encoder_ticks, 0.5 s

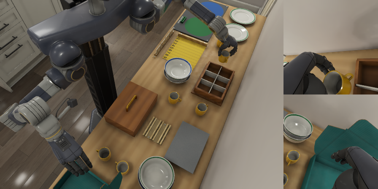R joints 90 75 -47 112 81 -100 12, 376 -401 1128, 0 0 -100, 100 0 0, 96, tips 15 -12 123, 21 106 124, 4 106 125, -13 107 122, -28 104 102. L joints 92 95 -98 95 60 -63 66, 425 559 990, 0 0 -100, -60 -80 0, 49, tips 15 -12 124, 24 -77 125, 6 -76 126, -10 -43 56, -22 -41 51. Torso joints 593. Base. Camera 690 -390 1877, -38 38 -84, 70 72 0
3069,2902,1518,3325,2968,915,2185,96,15,-12,123,21,106,124,4,106,125,-13,107,122,-28,104,102,3099,3124,937,3130,2730,1329,2798,49,15,-12,124,24,-77,125,6,-76,126,-10,-43,56,-22,-41,51,593,0,0,2048

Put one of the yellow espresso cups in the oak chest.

3071,2902,1521,3327,2971,913,2185,96,15,-12,123,21,106,124,4,106,125,-13,107,122,-28,104,102,2916,3116,924,3072,2691,1218,2980,34,16,-27,122,23,-70,124,6,-71,124,-10,-43,56,-22,-41,51,592,0,0,2048
